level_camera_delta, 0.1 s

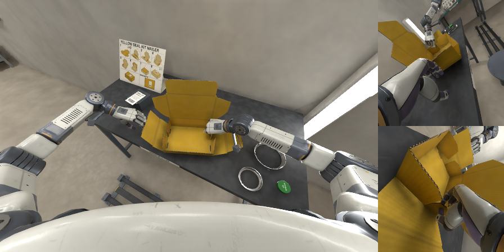R 127 601 401, 2 89 46, -100 -1 7, 0, tips 17 36 105, 20 51 106, 7 46 63, -10 43 56, -22 42 51. L -272 551 395, 25 97 -1, -96 25 8, 47, tips 15 -16 124, 21 -77 125, 4 -78 125, -12 -78 122, -27 -81 109. Base. Head 0 54. Camera 647, 0 81 59, 100 0 0

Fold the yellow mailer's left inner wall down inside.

R502512500499500499500t503520488i504483488m500500501r500500500l500500500 L540470499500500500501t500500500i500499500m500500500r499500500l500500500 B500500500 E501500
